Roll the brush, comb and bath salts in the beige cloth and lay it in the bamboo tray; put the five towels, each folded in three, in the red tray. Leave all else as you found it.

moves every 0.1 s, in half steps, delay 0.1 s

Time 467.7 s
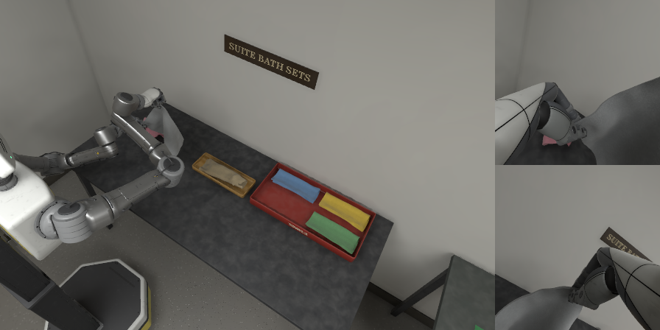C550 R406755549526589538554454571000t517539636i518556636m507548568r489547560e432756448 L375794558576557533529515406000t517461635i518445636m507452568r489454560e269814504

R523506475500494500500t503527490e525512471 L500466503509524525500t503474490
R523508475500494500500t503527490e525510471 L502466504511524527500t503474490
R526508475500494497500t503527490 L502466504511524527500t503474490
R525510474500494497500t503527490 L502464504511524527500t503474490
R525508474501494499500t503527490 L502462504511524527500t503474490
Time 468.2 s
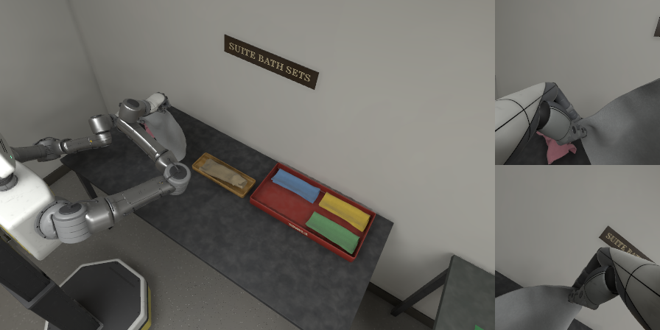C550 R412757543526588539549453574000t517539636i518556636m507548568r489547560e439758440 L375787559566571523503528404000t517461635i518445636m507452568r489454560e265800517

R525510474501494499500t503527490 L502462504512524525500t503474490
R523508475501494499500t503527490 L503464503512524525500t503474490e492434543
R522508477501494499500t503527490 L504466501512522525500t503474490
R519508477501494499500t503527490 L506466500515520522500t503474490
R518510478501494499500t503527490 L507468498517516519500t503474490
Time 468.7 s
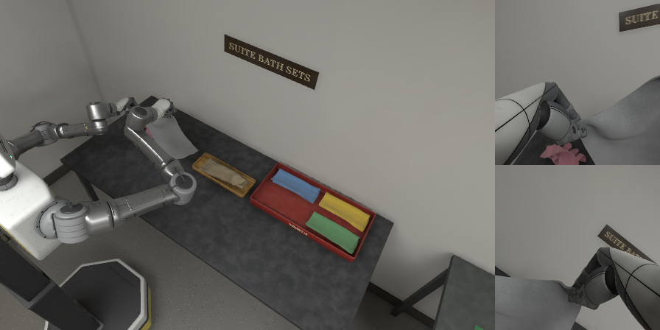C550 R418760538525588542544452576000t517539636i518556636m507548568r489547560e445761430 L376778560552583519476535409000t517461635i518444636m507452568r489454560e264785527

R518508478t503527490 L507468496519514518500t503474490
R517508480501496501500t503527490 L508470494519514515500t503474490
R515508481500494500500t503527489 L510472493519514515500t503474490
R514508483t503527489 L510474493517512514500t503474490
R512506484501496499500t503527490 L510478493516512512500t503474490
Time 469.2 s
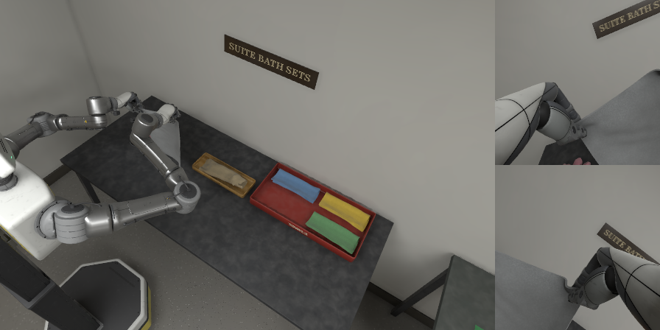C550 R423763533523587543540451577000t517539636i518556636m507548568r489547560e449764423 L378771560542587527459545421000t517461635i518444636m507452568r489454560e266776531

R511506486t503527490e511504477 L510480493514510511500t503474490
R508504488501496501500t503527490e509500481 L510482493514510511500t503474490
R507504490t503527490 L510484493512508508500t503474490
R505504491500498500500t503527490 L506486494509506508500t503474490
R503502491t503527490 L506488494507506507500t503474490
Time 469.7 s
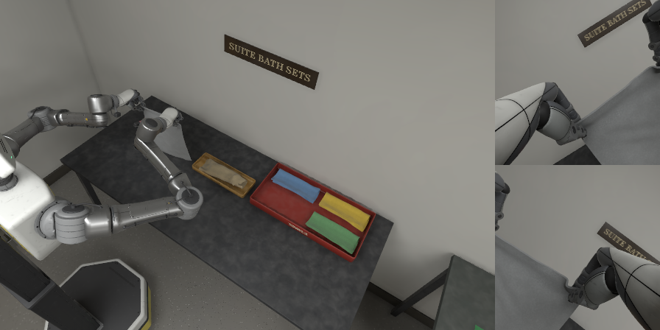C550 R425764531522587545538450578000t517539636i518556636m507548568r489547560e451764419 L380767559536587534449549429000t517461635i518444636m507452568r489454560e267772533

R501500493501498499500t503527490 L504490496506506506500t503474490
R501500493t503527490 L503492494504504504500t503474490
R503500494500498500500t503527490 L501492496506502503500t503474490
R501500496t503527489 L501492496504502501500t503474490e503490503
Rt503527489 Lt503474490
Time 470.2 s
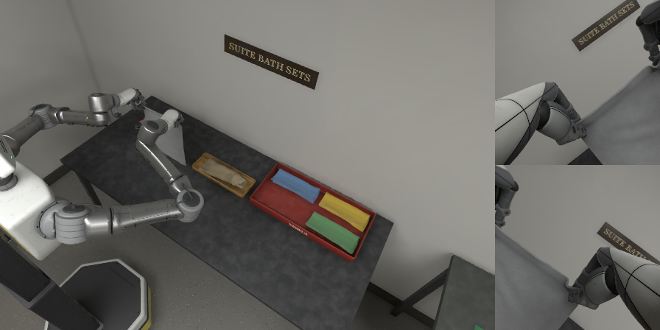C550 R426765529521587545537450578000t517539636i518556636m507548568r489547560e452765416 L381765558533586538444550435000t517461635i518444636m507452568r489454560e269768534

Rt503527490 Lt503474490
Rt503527490 Lt503474490
Rt503527490 Lt503474490
Rt503527490 Lt503474490
Rt503527490 Lt503474490
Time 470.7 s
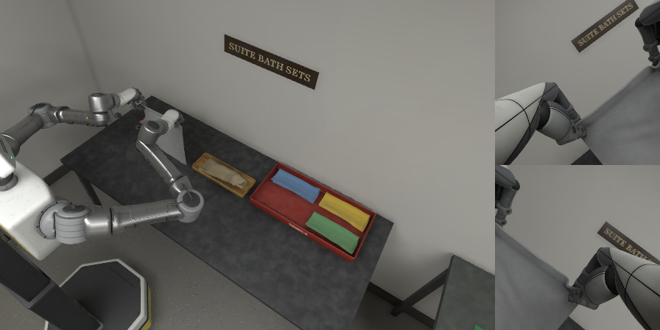C550 R426765529521587545537450578000t517539636i518556636m507548568r489547560e452765416 L382765558533586538443550435000t517461635i518444636m507452568r489454560e268768534

Rt503527490 Lt503474490
Rt503527489 Lt503474490
Rt503527489 Lt503474490
Rt503527490 Lt503474490
Rt503527490 Lt503474490
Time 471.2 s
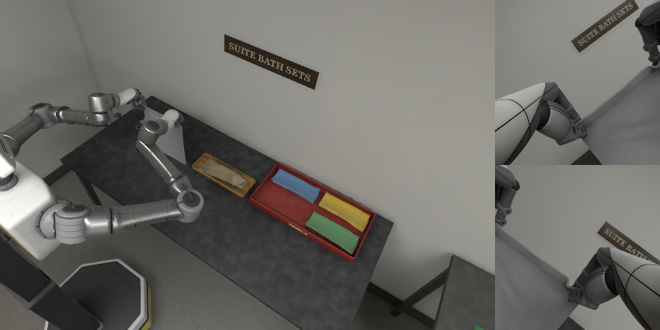C550 R426765529521587545537450578000t517539635i518556636m507548568r489547560e452765416 L382765558533586538443550435000t517461635i518444636m507452568r489454560e268768534

Rt503527490 Lt503474490
Rt503527490 Lt503474490
Rt503527490 Lt503474490
Rt503527490 Lt503474490
Rt503527489 Lt503474490
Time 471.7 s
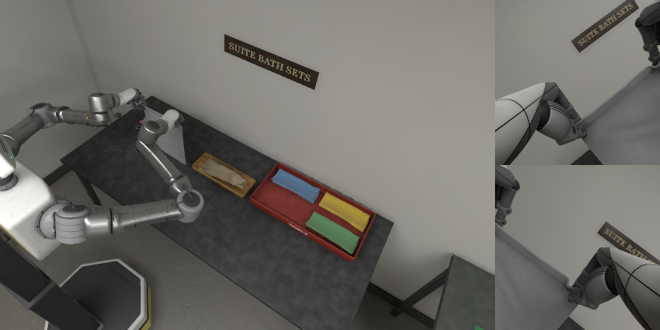C550 R426765529521587545537450578000t517539636i518556636m507548568r489547560e452765416 L382765558533586538443550435000t517461635i518444636m507452568r489454560e268768534

Rt503527489 Lt503474490
Rt503527490 Lt503474490
Rt503527490 Lt503474490
Rt503527490 Lt503474490
Rt503527490 Lt503474490
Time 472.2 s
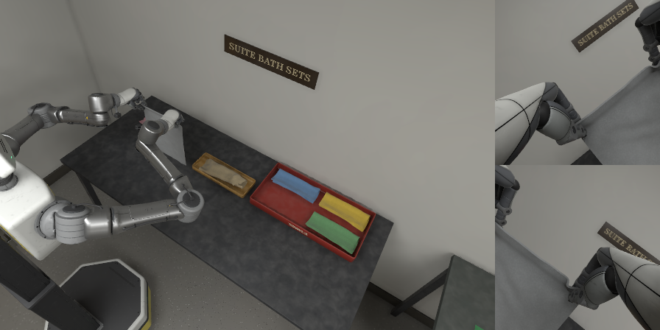C550 R426765529521587545537450578000t517539636i518556636m507548568r489547560e452765416 L382765558533586538443550435000t517461635i518444636m507452568r489454560e268768534

Rt503527490 Lt503474490
Rt503527490 Lt503474490
Rt503527489 Lt503474490
Rt503527489 Lt503474490
Rt503527490 Lt503474490
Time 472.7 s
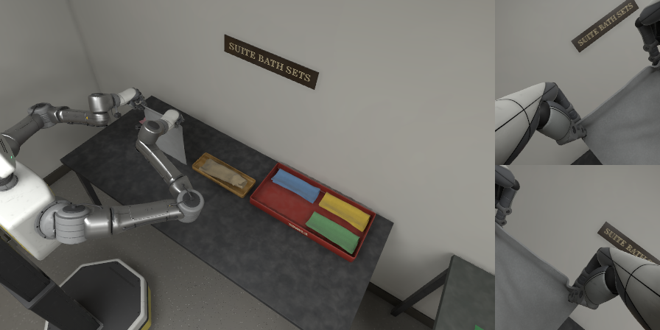C550 R426765529521587545537450578000t517539636i518556636m507548568r489547560e452765416 L382765558533586538443550435000t517461635i518444636m507452568r489454560e268768534

Rt503527490 Lt503474490
Rt503527490 Lt503474490
Rt503527490 Lt503474490
Rt503527490 Lt503474490
Rt503527490 Lt503474490
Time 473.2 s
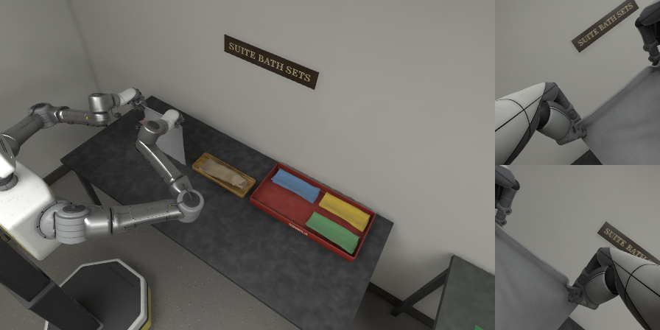C550 R426765529521587545537450578000t517539636i518556636m507548568r489547560e452765416 L382765558533586538443550435000t517461635i518444636m507452568r489454560e268768534

Rt503527489 Lt503474490
Rt503527489 Lt503474490
Rt503527490 Lt503474490
Rt503527490 Lt503474490
Rt503527490 Lt503474490
Rt503527490 Lt503474490
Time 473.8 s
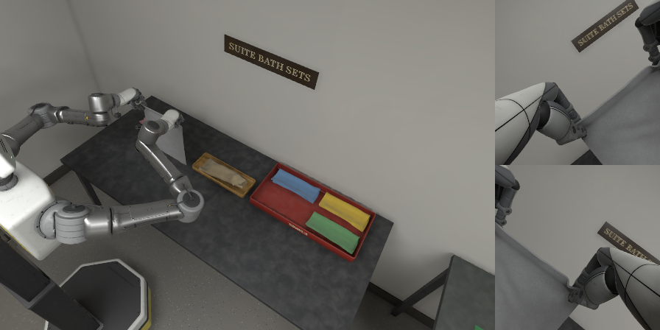C550 R426765529521587545537450578000t517539636i518556636m507548568r489547560e452765416 L382765558533586538443550435000t517461635i518444636m507452568r489454560e268768534

Rt503527490 Lt503474490
Rt503527490 Lt503474490
Rt503527490 Lt503474490
Rt503527489 Lt503474490
Rt503527489 Lt503474490
Rt503527490 Lt503474490
Rt503527490 Lt503474490
Rt503527490 Lt503474490
Rt503527490 Lt503474490 B500499500
Rt503527490 Lt503474490 B500495500
Rt503527490 Lt503474490 B501489500
Rt503527490 Lt503474490 B502481500
Rt503527490 Lt503474490 B502474499
Rt503527489 Lt503474490 B502467499
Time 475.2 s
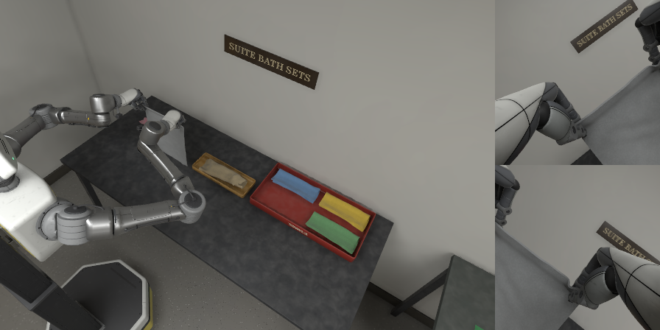C550 R429765528521587545537450579000t517539636i518556636m507548568r489547560e456765414 L385765557534586538443550435000t517461635i518444636m507452568r489454560e272768532

Rt503527489 Lt503474490 B503461499
Rt503527490 Lt503474490 B504455499
Rt503527490 Lt503474490 B504450498
Rt503527490 Lt503474490 B504445498
Rt503527490 Lt503474490 B505440499
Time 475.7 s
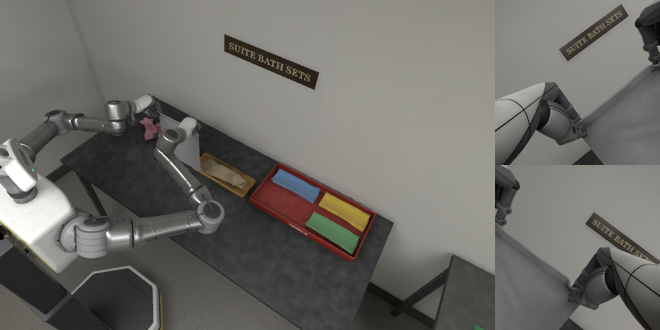C550 R449765517522587545537450578000t517539636i518556636m507548568r489547560e475765403 L405765546534586537443550435000t517461635i518444636m507452568r489454560e292768522

Rt503527490 Lt503474490 B505436499
Rt503527490 Lt503474490 B506432498
Rt503527490 Lt503474490 B506429498
Rt503527490 Lt503474490 B506427498
Rt503527490 Lt503474490 B505426498
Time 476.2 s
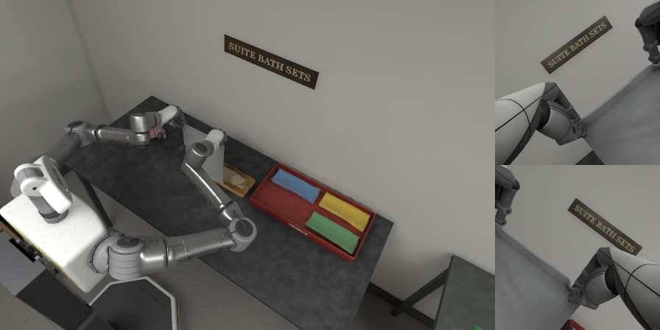C550 R480765500522587545538450578000t517539636i518556636m507548568r489547560e505765386 L436765529534586537443550435000t517461635i518444636m507452568r489454560e323768506

Rt503527489 Lt503474490 B506425498
Rt503527489 Lt503474490 B506425498
Rt503527490 Lt503474490 B506426498
Rt503527490 Lt503474490 B506427498
Rt503527490 Lt503474490 B506429498
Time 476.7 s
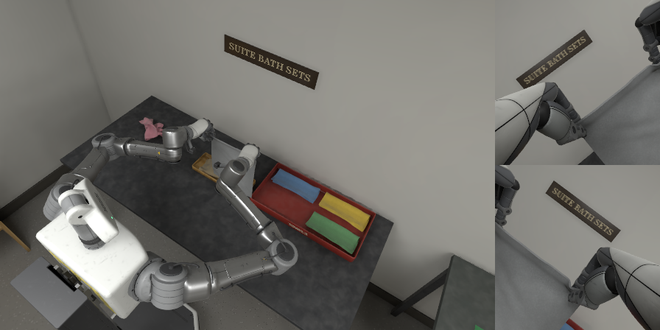C550 R519765478522587545538450578000t517539636i518556636m507548568r489547560e546765362 L475765507534586537442550436000t517461635i518444636m507452568r489454560e365768484

Rt503527490 Lt503474490 B505432498
Rt503527490 Lt503474490 B505435498
Rt503527490 Lt503474490 B505438498
Rt503527490 Lt503474490 B504443499
Rt503527490 Lt503474490 B504448499
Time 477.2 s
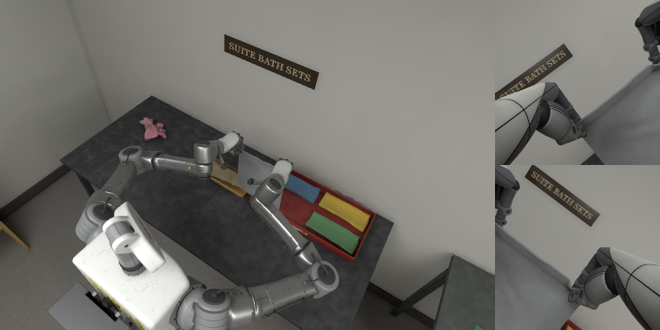C550 R548765461522587545539450577000t517539636i518556636m507548568r489547560e570765348 L504765491534586537442550436000t517461635i518444636m507452568r489454560e390768470

Rt503527490 Lt503474490 B504453499
Rt503527490 Lt503474490 B503459499
Rt503527490 Lt503474490 B503465499
Rt503527489 Lt503474490 B502472499
Rt503527489 Lt503474490 B502479499
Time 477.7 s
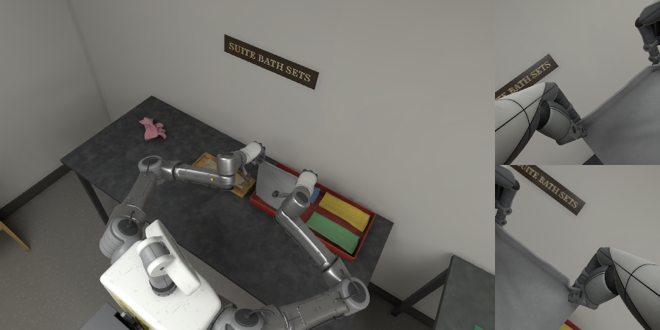C550 R570765448522587545539450577000t517539636i518556636m507548568r489547560e593765334 L527765478534586537441550437000t517461635i518444636m507452568r489454560e414768457

Rt503527490 Lt503474490 B501486499
Rt503527490 Lt503474490
Rt503527490 Lt503474490
Rt503527490 Lt503474490
Rt503527490 Lt503474490
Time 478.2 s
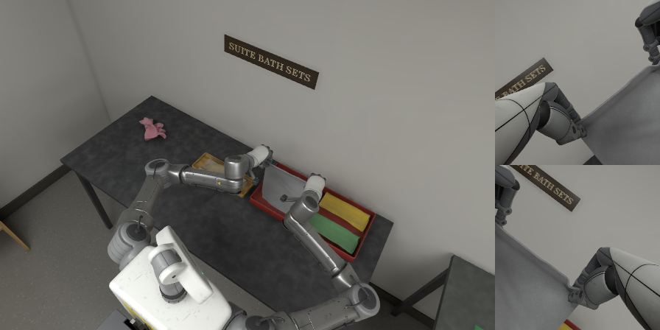C550 R575765445522587545539450577000t517539636i518556636m507548568r489547560e597765332 L531765476534586537441550437000t517461635i518444636m507452568r489454560e417768455

Rt503527490 Lt503474490
Rt503527490 Lt503474490
Rt503527490 Lt503474490
Rt503527490 Lt503474490
Rt503527490 Lt503474490
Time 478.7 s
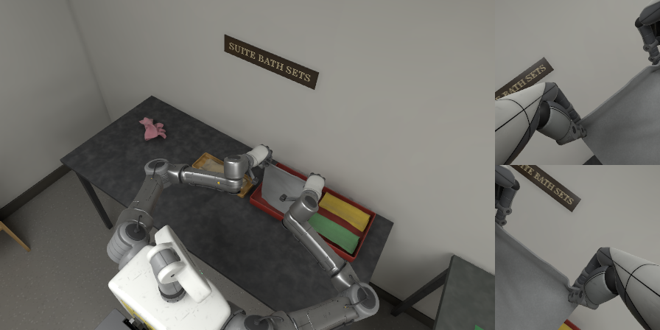C550 R575765446523587544539450577000t517539636i518556636m507548568r489547560e597765332 L531765476534586537441550437000t517461635i518444636m507452568r489454560e417768455

Rt503527490 Lt503474490
Rt503527490 Lt503474490
Rt503527490 Lt503474490
Rt503527490 Lt503474490
Rt503527489 Lt503474490
